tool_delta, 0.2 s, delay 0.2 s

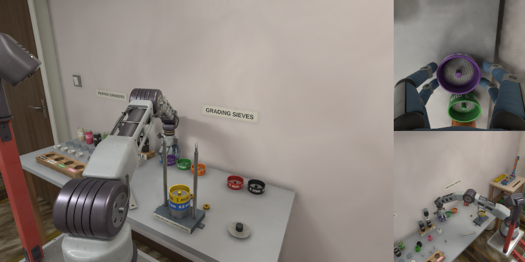R -140 570 1173, 0 100 0, 56 0 83, 82, tips 19 -49 146, 18 49 146, -18 49 146, -18 -49 147. Base. Camera 599, 1 32 95, 100 -3 0

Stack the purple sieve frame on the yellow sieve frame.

R500500501500500500489t500506500i500495500m500495500r500505500 B500500500
